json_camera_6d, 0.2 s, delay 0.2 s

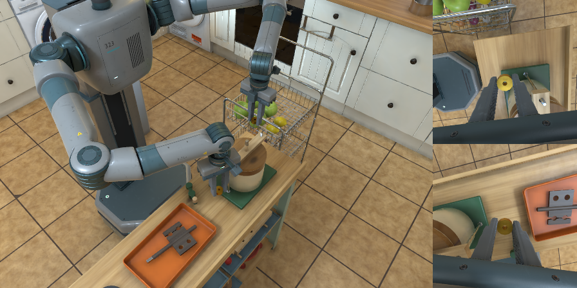R 9 155 1112, 0 67 74, -89 34 -30, 29. L 151 -95 1288, 0 67 74, 75 49 -44, 28. Base. Camera 1090, 0 -67 -75
{"right": {"position": [0.009, 0.155, 1.112], "rotation": [0.456, 0.661, -0.596, -0.890, 0.342, -0.302], "gripper": 0.029}, "left": {"position": [0.151, -0.095, 1.288], "rotation": [0.657, -0.562, 0.503, 0.754, 0.486, -0.443], "gripper": 0.028}, "base": [0.000, 0.000, 0.000]}

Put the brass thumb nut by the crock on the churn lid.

{"right": {"position": [0.027, 0.074, 1.082], "rotation": [0.974, 0.169, -0.149, -0.225, 0.729, -0.646], "gripper": 0.001}, "left": {"position": [0.168, -0.071, 1.207], "rotation": [0.544, -0.627, 0.558, 0.839, 0.405, -0.362], "gripper": 0.000}, "base": [0.000, 0.000, 0.000]}
